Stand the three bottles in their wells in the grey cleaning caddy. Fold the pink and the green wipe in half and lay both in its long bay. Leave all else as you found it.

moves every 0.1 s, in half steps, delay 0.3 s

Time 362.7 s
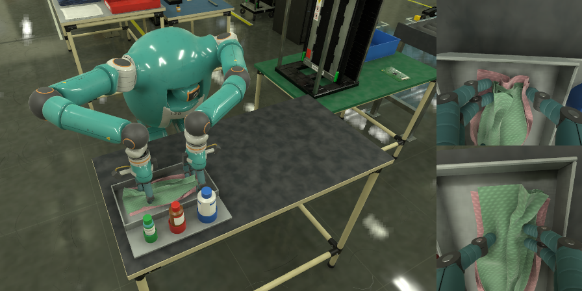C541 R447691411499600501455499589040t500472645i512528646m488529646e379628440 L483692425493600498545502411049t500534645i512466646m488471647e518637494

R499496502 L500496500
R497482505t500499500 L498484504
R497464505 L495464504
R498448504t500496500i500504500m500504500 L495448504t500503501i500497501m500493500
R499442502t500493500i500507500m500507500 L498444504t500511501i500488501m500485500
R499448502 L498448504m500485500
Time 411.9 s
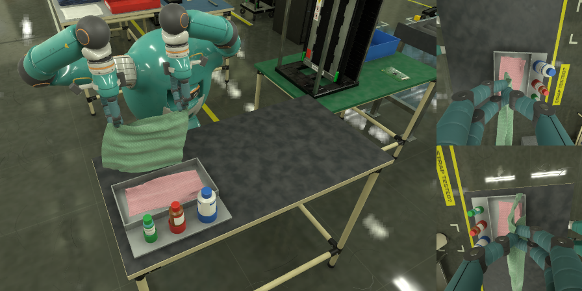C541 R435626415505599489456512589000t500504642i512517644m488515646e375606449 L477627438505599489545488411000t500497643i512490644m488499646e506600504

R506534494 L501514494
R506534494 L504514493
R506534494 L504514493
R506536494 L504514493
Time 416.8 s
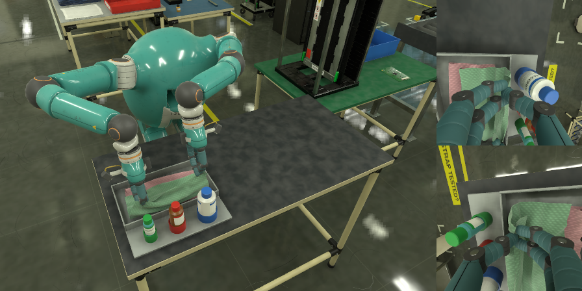C541 R449679391511597479456524587000t500504642i512517644m488515646e379620442 L490669413512596476543473414000t500497643i512490644m488499646e513624495

hold
R498500504504502502500e504492500 L494502511503500504500
R496500507507502504500 L489506521508500506500
R494498511512500507500 L485508528509502509500
R493500514516500508500 L483510532511502510500
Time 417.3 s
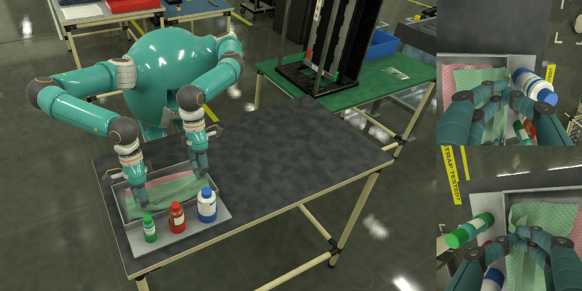C541 R450680391511597478456524587000t500504642i512517644m488515646e379620441 L490670413512596475543473414000t500497643i512490644m488499646e513624495

R491502518519500510500 L483512532511500510500
R490504519520500513500 L484516530511500510500
R491504518520500513500 L485520528511502510500
R492506516521500511500 L487524525509502509500
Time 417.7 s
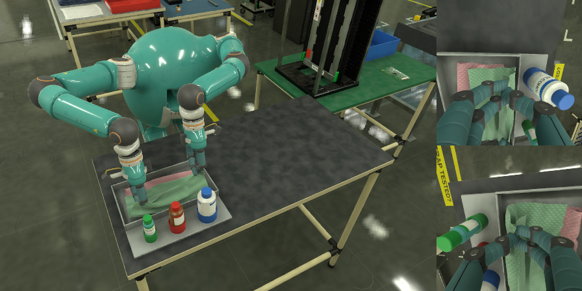C541 R448680394506599488456514589000t500504642i512517644m488515646e382619440 L487672419506598482544481412000t500497643i512490644m488499646e519624496

R491508513518500509500 L488526523509500509500
R493510512514500507500 L489526521509500509500
R494514511512500507500 L490526519508500506500
R495516509512500507500 L492526516506500506500
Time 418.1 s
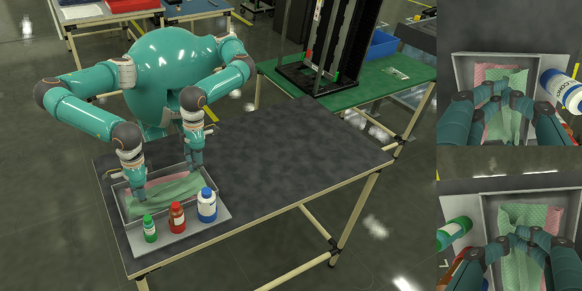C541 R446681398498600503455496589000t500504642i512517644m488515646e387620439 L484676426499599489544490411000t500497643i512490644m488499646e523627496

R497514505509500505500 L494528511506500506500
R500512500505500503500 L496526507504500505500
R501512498504500502500 L497524505503500504500
R502512496 L499520502
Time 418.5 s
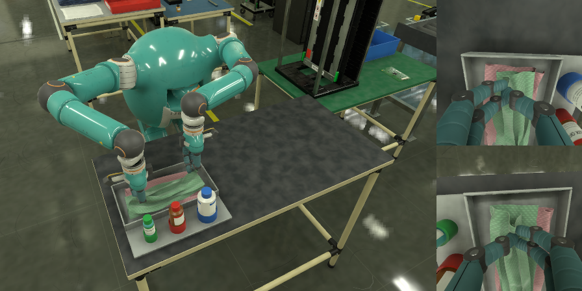C541 R445684400493599513456486589000t500504642i512517644m488515646e389621437 L482682430494600494545497411000t500497643i512490644m488499646e526631496

R503510495502500501500 L502518496
R503508495 L502518496
R502506496
hold
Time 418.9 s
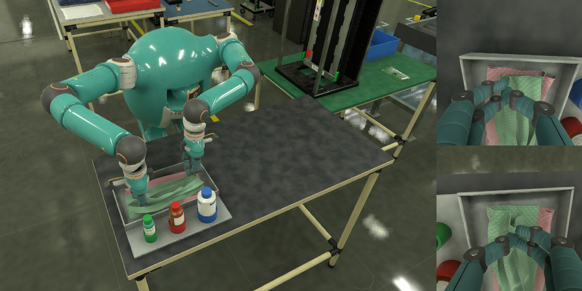C541 R445686400492599515456483588000t500504642i512517644m488515646e391623436 L481687430492600496545500411000t500497643i512490644m488499646e526634495

hold
hold
R500494500496500498500 L503486495499500497500
R501486498491500495500 L506472489496500495500
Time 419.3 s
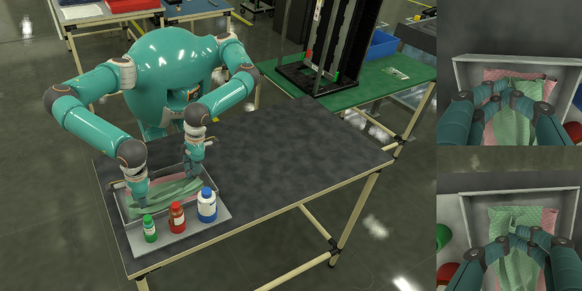C541 R445687399492598515456483588000t500504642i512517644m488515646e392623436 L481689430492600496545500411000t500497643i512490644m488499646e526635495

R502478496486500493500e478482511 L506462485495500493500
R501472494481500490500 L508458484493500492500
R505470491479500489500 L508458484493500492500
R506470489477500488500 L509458482493500492500
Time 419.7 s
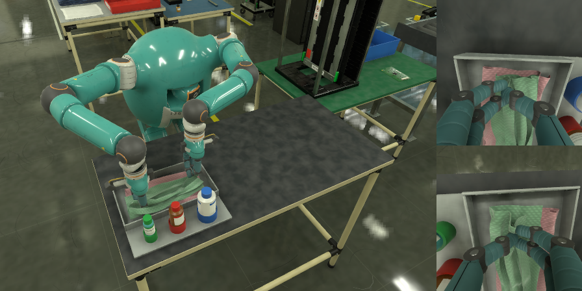C541 R446685399495599509456489589000t500504642i512517644m488515646e389621437 L483684428495600494545497411000t500497643i512490644m488499646e524631495

R508474484477500488500 L511462479491500491500
R509476482477500488500 L513464475489500490500
R512482481479500489500 L515466472489498490500
R510488481480500487500 L516468470489498490500
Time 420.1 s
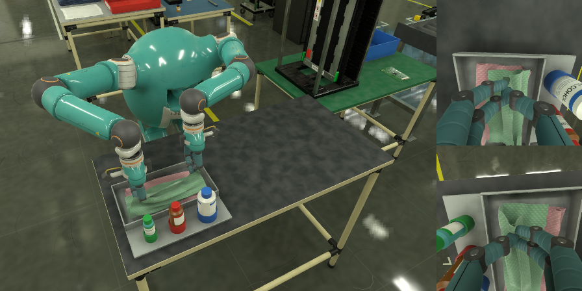C541 R447678396503600492456508589000t500504642i512517644m488515646e383619440 L485675424501599488544489411000t500497643i512490644m488499646e520626496

R509498482481500488500 L515474472490500488500
R507506486482500491500 L515482472489500490500
R507512488484500492500 L512494473489500492500
R505516491488500493500 L513508475489500492500
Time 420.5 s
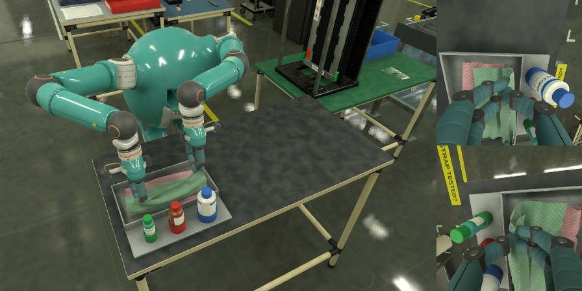C541 R449676391512597477457526587000t500504642i512517644m488515646e378619442 L488668417509598481544479413000t500497643i512490644m488499646e514623496

R501518498493500496500 L510518481489500494500
R498518504 L507524486491500495500
R496518507 L504526493
R495518509 L501526498496500498500
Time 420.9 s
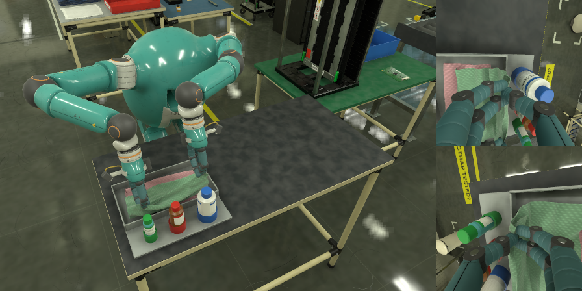C541 R450679389516594468458535584000t500504642i512517644m488515646e376620443 L491669412514595473542469415000t500497643i512490644m488499646e513623496

R496516507 L502526501
R496514507 L499524502
L499514502
hold
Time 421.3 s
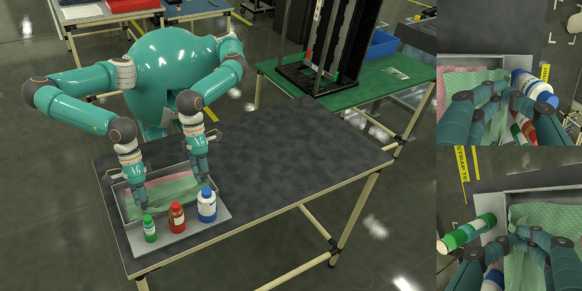C541 R450682391516593468458536584000t500504642i512517644m488515646e375621443 L491675411516594470542466416000t500497643i512490644m488499646e516626495

R500500500 L500500500
hold
L499500502
R499500502502500501500 L496504507503500504500
R499500502505500503500 L493508514506500506500
R498500504509500505500 L491510518508500506500
